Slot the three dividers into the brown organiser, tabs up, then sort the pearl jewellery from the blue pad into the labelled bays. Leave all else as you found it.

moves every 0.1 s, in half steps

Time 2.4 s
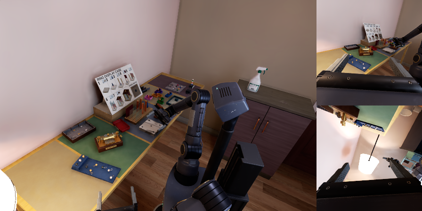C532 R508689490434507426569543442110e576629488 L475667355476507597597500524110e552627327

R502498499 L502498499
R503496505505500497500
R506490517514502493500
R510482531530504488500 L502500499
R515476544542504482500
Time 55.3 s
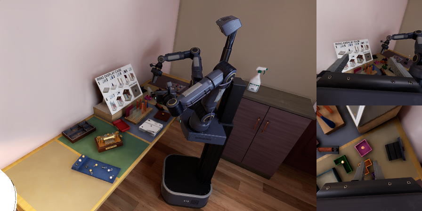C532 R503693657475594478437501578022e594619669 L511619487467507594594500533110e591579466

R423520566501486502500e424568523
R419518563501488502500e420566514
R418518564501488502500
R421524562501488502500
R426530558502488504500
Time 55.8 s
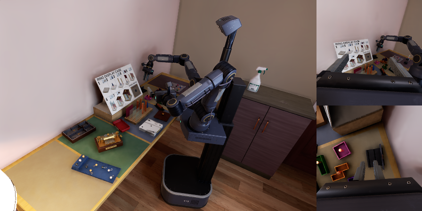C532 R483699674477594474428501569022e572636671 L511619487467507594594500533110e591579466

R442548546502492504500
R463562529501496502500
R482556513501498502500
R495540503
R500520500
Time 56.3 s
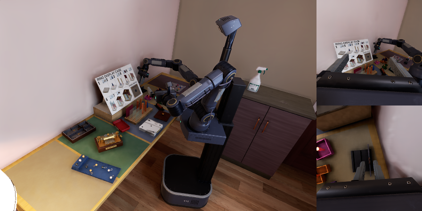C532 R474713681478594473425501566022e560648669 L511619487467507594594500533110e591579466

hold
hold
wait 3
R503496496
hold
hold
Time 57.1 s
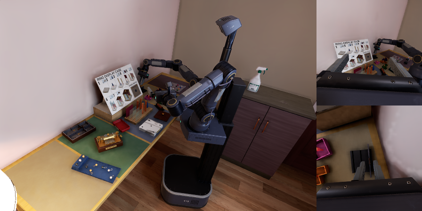C532 R474714680477594474425500566022e560649669 L511619487467507594594500533110e591579466

hold
R501510497502498499500
R499524494502496499500
R498532492500496500500
R499530494e496524500
R500526496500498500500e496526500
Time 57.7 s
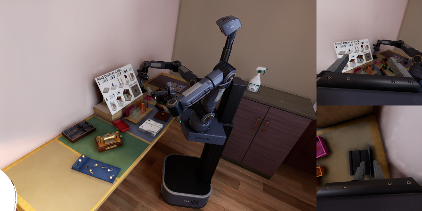C532 R473720679478594474423500564022e559652668 L511619487467507594594500533110e591579466

R498520496e495520498
R500512496e499508498
hold
hold
R502496499500500500478
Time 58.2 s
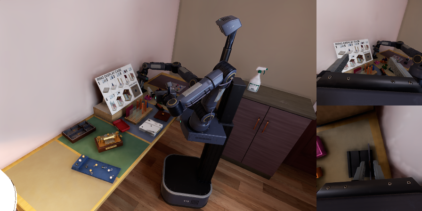C532 R473723679478594474423500564022e559654668 L511619487467507594594500533110e591579466

hold
hold
R502498499
hold
hold
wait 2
